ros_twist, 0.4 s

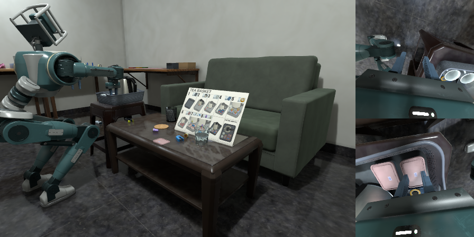R 518 -19 560, 0 0 -100, -100 9 0, 32. L 359 242 637, 0 0 -100, 99 -15 0, 45. Base. Camera -555 -1354 817, 81 53 -26, 55 -84 -1

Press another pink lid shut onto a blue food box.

right_twist: {linear: {x: -0.001, y: 0.001, z: -0.018}, angular: {x: 0.00, y: 0.00, z: 0.00}}
right_gripper: {position: 0.032}
left_twist: {linear: {x: 0.000, y: 0.000, z: 0.000}, angular: {x: 0.00, y: 0.00, z: 0.00}}
left_gripper: {position: 0.045}
cmd_vel: {linear: {x: 0.000, y: 0.000}, angular: {z: 0.000}}
